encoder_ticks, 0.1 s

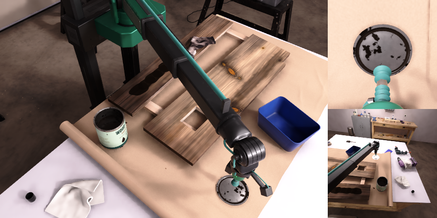R joints 26 93 267 267 0 -93 -26, 958 -449 51, 0 0 -100, 0 -100 0, 40. Torso joints 649. Camera 1034 -892 885, -41 49 -77, 77 64 0
2347,3101,267,267,2047,995,1749,40,649

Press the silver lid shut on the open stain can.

2348,3097,267,267,2048,999,1748,40,649
